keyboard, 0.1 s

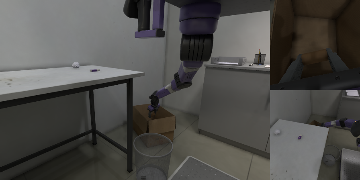R 174 607 1336, -3 88 47, 80 -26 54, 57. Camera 882, 0 26 97, 100 -1 0

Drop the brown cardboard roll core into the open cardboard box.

> z29
